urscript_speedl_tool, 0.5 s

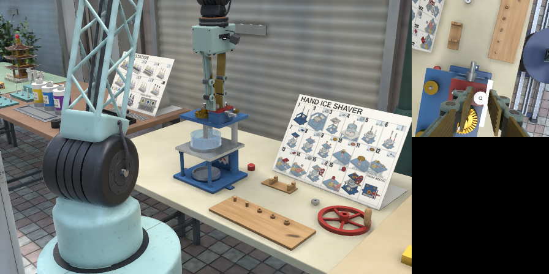R 20 378 1356, 0 100 0, -65 0 -76, 32. Base. Camera 686, -1 35 94, 100 3 0

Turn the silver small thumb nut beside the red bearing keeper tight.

speedl(in_tool([0.000, 0.000, 0.000, 0.00, 0.00, -0.70]), a=5)
rq_move(235)
set_base([0.000, 0.000, 0.000])
